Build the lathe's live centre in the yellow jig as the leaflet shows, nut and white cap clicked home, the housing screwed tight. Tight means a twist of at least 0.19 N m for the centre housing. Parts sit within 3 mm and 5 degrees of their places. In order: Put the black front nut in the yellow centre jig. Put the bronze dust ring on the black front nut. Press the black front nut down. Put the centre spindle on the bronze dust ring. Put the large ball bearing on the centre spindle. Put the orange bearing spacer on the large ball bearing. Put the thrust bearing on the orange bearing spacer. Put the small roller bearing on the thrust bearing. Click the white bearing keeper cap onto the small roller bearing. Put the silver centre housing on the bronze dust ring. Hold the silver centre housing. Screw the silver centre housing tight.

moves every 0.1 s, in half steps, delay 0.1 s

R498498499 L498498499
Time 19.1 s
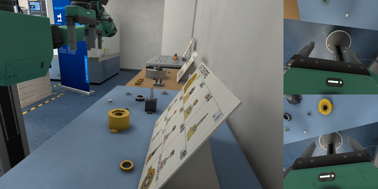C519 R446516415500600501474501403110e399478335 L432524504500600499474499404110e435494594

B501498500
B505491500
B510482500
B515474500
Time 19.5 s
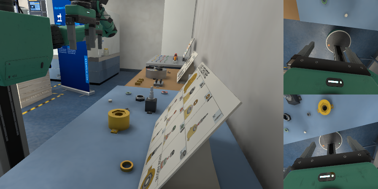C519 R446516413500600500474500403110e399478334 L432524502500600499474499403110e436494592

R499502490 B520466500
B524459501
B527453501
B530448500
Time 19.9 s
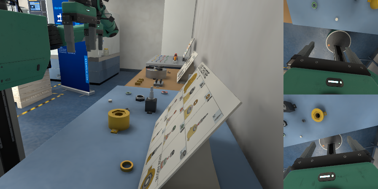C519 R452517394500600501474501403110e404478318 L437524483500600499474499403110e440494576

B532444500
B533442500
B533441501
B533442501
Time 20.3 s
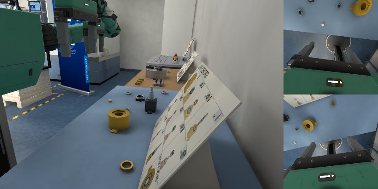C519 R459517367500600501474501403110e411478291 L444524456500600499474499403110e447494549

B533444500
B531447500
B528451500
B525456500
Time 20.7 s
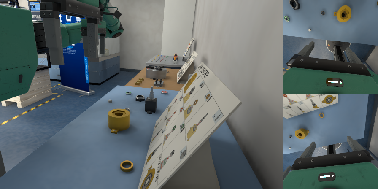C519 R466517340500600501475501403110e419478264 L452524429500600499474499403110e454494522

B521463500
B517470501
B512479500
B507487500
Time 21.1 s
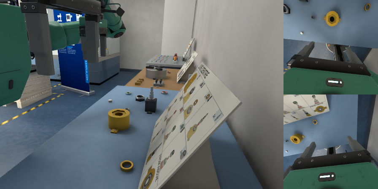C519 R471517323500600501475501403110e424478245 L456524412500600499474499403110e459494504

hold
hold
hold
hold
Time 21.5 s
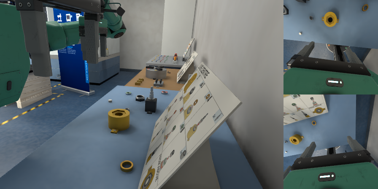C519 R471516321500600501475501403110e425478242 L456524410500600499474499403110e460494500

hold
hold
hold
hold
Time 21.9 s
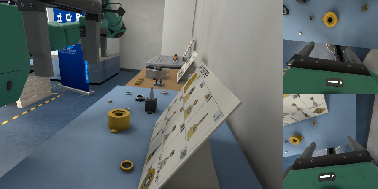C519 R471516321500600501475501403110e425478242 L457524410500600499474499403110e460494500

R482486501 L507512519500502500497
R465474501 L519528538500504500493
R453464502 L527542561500506500500
R451462503 L535550575500510500495
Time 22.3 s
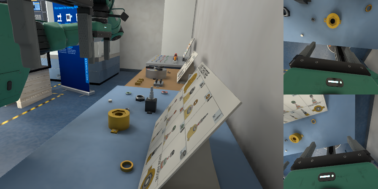C519 R467513321500600501475501403110e423477241 L460529416500600499472499404103e456497504

R461470502498500501500 L539554581500510500500
R475482501 L540556580502510499496
R487492499500500500500 L542556580502510499500
L542556578501508498495
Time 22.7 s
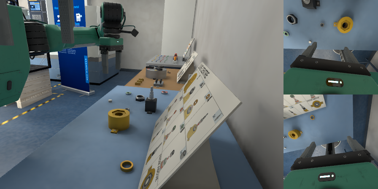C519 R460508322500600500475500403110e420473240 L469541433499600499465499406094e439506517

L540556580501508498500
L540556580500510500495
L540556580500510500500
L540556580501510498496
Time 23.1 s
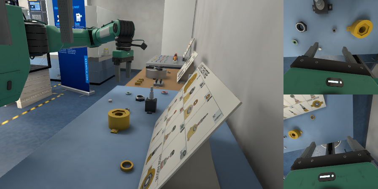C519 R460507322500600500475500403110e420473240 L478554451499600499458499409084e424510524

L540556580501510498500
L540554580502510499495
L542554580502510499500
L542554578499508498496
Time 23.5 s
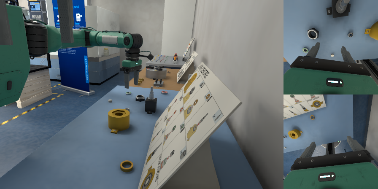C519 R460507322500600500475500403110e420473240 L488566469499600500452499413075e415510527

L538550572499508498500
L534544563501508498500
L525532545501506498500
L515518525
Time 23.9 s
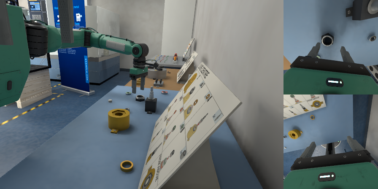C519 R460507322500600500475500403110e420473240 L496577484500600500446500416071e414510527

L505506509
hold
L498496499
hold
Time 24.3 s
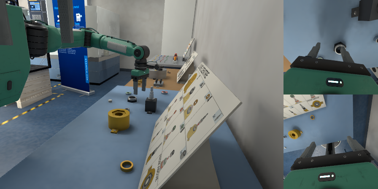C519 R460507322500600500475500403110e420473240 L497579486500600500446500416071e414510527

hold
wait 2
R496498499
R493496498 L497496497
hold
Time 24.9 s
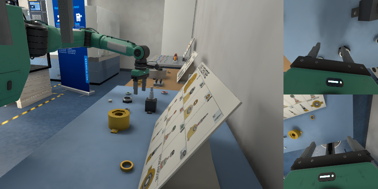C519 R460507322500600500475500403110e420473240 L497579486500600500446500416071e414510527

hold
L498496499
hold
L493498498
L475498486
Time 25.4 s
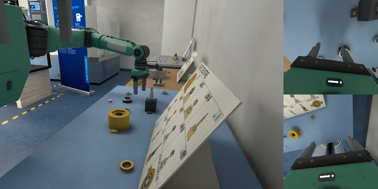C519 R459507322500600500475500403110e420473240 L497579486500600500446500416071e414510527

L453496473500498500500e481502505
Re498496501 L438496463500496500500e469504506
L433496458500496500500
L445496467
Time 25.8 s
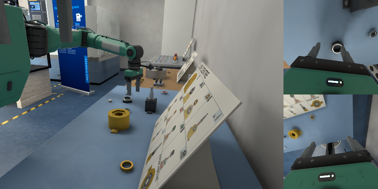C519 R459507322500600500475500403110e420473240 L487578480500600500447500415071e409510528

L464500481
L485500490
hold
L498498499500498500500
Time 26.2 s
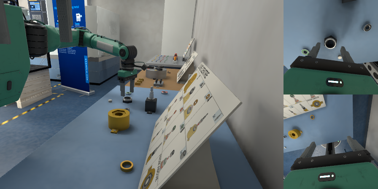C519 R459507322500600500475500403110e419472240 L481579476500600500448500415071e405510529

hold
hold
hold
hold
L500512500
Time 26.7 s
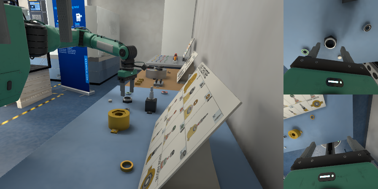C519 R459507322500600500475500403110e419472240 L481579476500600500449500414071e405510529

L501526502
L498530501
L498528499
L498516499
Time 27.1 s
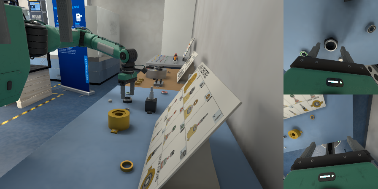C519 R459507322500600500475500403110e419472240 L481584477500600500449500414071e406510529

hold
hold
L498496499500500500460
L498498499500500500460
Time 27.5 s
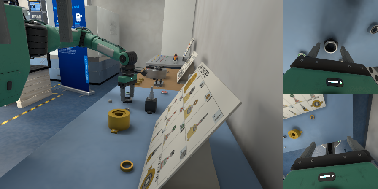C519 R459507322500600500475500403110e419472240 L481586477500600500449500414063e406510529

L498498499500500500460
L498498499500500500460
L498494499500500500490
L498472499500500500490
L499450490500500500490
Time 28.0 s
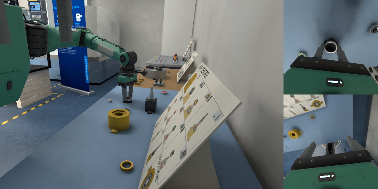C519 R459507322500600500475500403110e419472240 L481586477500600500449500414044e406510529

L496450455500496500500
L494458417500490500500
L495468398500488500500
L493474392500488500500
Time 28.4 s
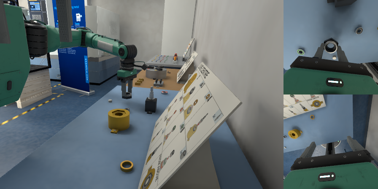C519 R459507322500600500475500403110e419472240 L480576468500600500452500412044e410510528

L493478390500488500500
L493478392499488498500
L491476392499488498500e599504459
L491476392500488500500e604496447
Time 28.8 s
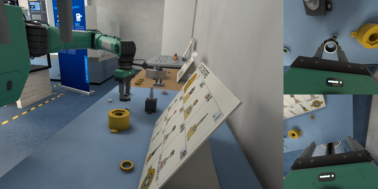C519 R459507322500600500475500403110e419472240 L479572444500600500460500408044e429513522

L493476392500488500500
L494478394500488500500
L493482405498490499500
L493488421498492499500
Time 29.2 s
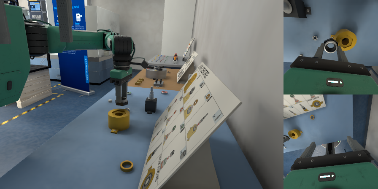C519 R459507322500600500475500403110e419472240 L478567421500600501469501405044e451512510

R496498499 L495504452
L497514480500498500500
L497512497
hold
